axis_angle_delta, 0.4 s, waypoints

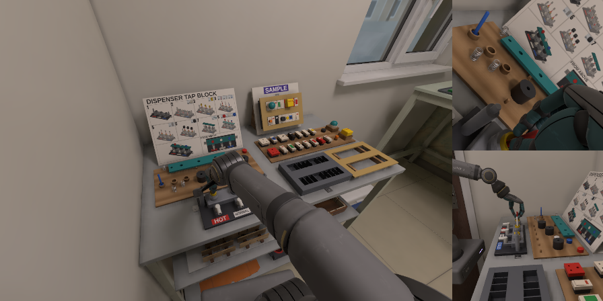R 396 113 85, 0 0 -100, 98 18 0, 2, tips 13 32 104, 18 46 105, 3 47 105. Camera 24 142 539, 77 -15 -62, -20 -98 0

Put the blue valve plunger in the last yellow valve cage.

position: 0.2 0.3 5.1; rotation: 0.07 -0.12 0.99 0.4; gripper: 1.7; thumb: 0.0 -0.7 0.0; index: 0.0 0.8 0.0; middle: 0.0 0.8 0.0
